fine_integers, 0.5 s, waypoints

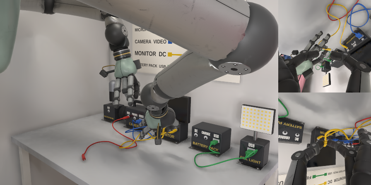R 598 99 95, 56 51 -66, -74 67 -11, 5, tips 0 -10 144, 23 81 144, 0 13 145, -23 83 144. L 525 175 195, 18 -20 -96, 77 63 1, 23, tips 0 21 129, 23 -102 129, 0 -19 131, -23 -100 132. Base. Camera 65 -567 395, 53 82 -20, 84 -54 0
59826,9907,9517,-9907,20850,3077,547,0,-1037,14428,2303,8069,14430,0,1280,14532,-2303,8293,14372,52541,17456,19468,12364,26082,-1521,2318,0,2142,12908,2303,-10222,12913,0,-1947,13072,-2303,-9994,13154,0,0,0

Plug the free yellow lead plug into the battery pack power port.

64747,5222,6286,-3456,23292,6761,0,0,-53,13995,2303,8042,14444,0,-156,13907,-2303,8783,14014,52527,17487,19472,12365,26089,-1535,2318,0,2197,12895,2303,-10227,12907,0,-1938,13080,-2303,-10185,12942,-2,8,5
